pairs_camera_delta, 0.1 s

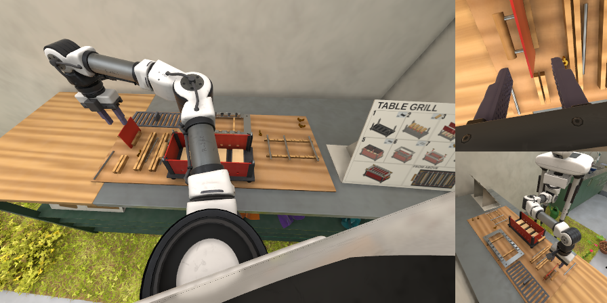R -424 -117 581, 0 61 79, 100 3 -3, 46. Base. Head -16 53. Camera 536, 0 -60 -80

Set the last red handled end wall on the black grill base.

position x=+0 y=+0 z=+5 rotation rx=+0.1 ry=-0.1 rz=+0.0 | head pan=+0.1 tilt=-0.1
